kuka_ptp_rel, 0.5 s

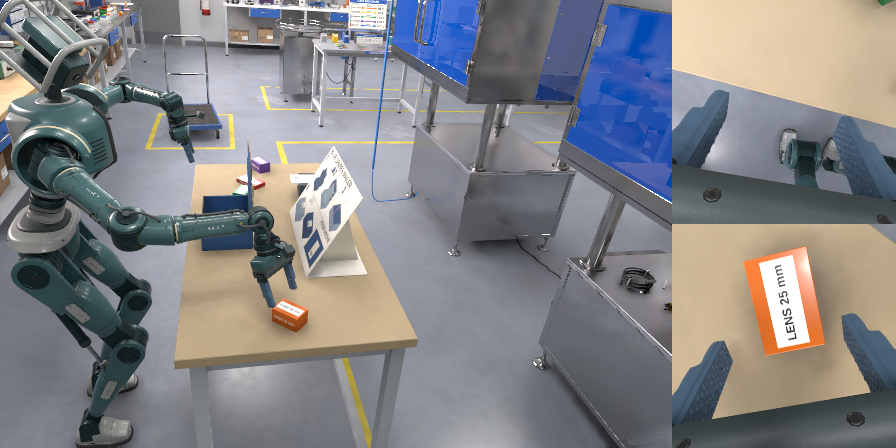R joints 66 51 -59 59 56 -79 51, 595 -510 897, 24 -24 -94, -71 -70 0, 84. L joints 81 77 -78 132 78 -85 55, 381 291 975, 27 0 -96, -1 -100 0, 80. Torso joints 391. Base. Camera 409 -1531 1686, 26 84 -48, 96 -26 7

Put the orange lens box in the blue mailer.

R: PTP_REL {A1 -0.72, A2 -5.84, A3 0.05, A4 -13.45, A5 -0.83, A6 6.99, A7 -5.95}
L: PTP_REL {A1 0.00, A2 0.05, A3 0.00, A4 0.04, A5 0.00, A6 0.02, A7 0.00}
